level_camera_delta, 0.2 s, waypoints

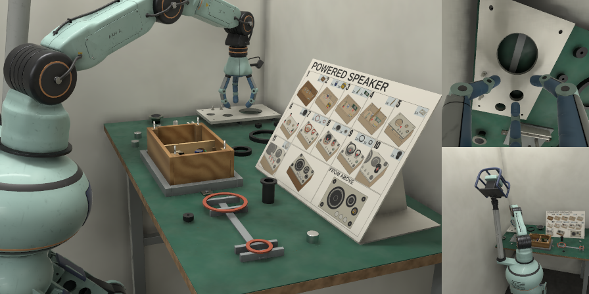R 54 420 1701, -1 100 0, 10 0 -99, 59, tips 0 -37 146, 32 18 147, -32 19 147. Base. Camera 481, 0 32 95, 100 0 0

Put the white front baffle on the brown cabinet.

R502502501500500500501t500500501i500500500m500500500 B515504500
